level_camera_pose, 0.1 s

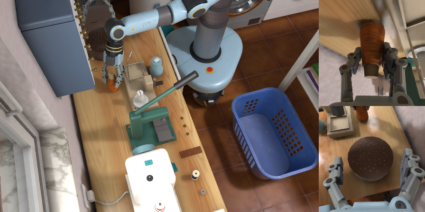R -234 1032 932, 7 59 -80, -99 -4 -11, 104. L -169 1101 674, -12 89 -44, 96 0 -26, 39. Camera 1161, 2 89 46, 100 -2 0
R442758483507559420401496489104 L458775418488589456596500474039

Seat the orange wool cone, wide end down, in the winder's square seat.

L457773419486589456596501471031
